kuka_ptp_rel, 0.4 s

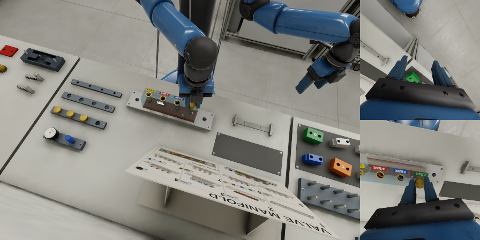R joints -44 24 79 0 -103 25, 435 133 954, 0 0 -100, -34 94 0, 24. L joints 59 -3 117 0 -114 -24, 248 494 966, 0 0 -100, -57 82 0, 64. Torso joints 796. Base. Camera 783 180 1534, -43 -11 -90, -30 95 3

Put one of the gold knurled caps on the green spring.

R: PTP_REL {A1 0.00, A2 0.04, A3 -0.50, A4 -0.01, A5 0.42, A6 4.99}
R: GRIP(0.3)
L: PTP_REL {A1 -0.05, A2 0.04, A3 -0.04, A4 -0.02, A5 -0.01, A6 0.04}
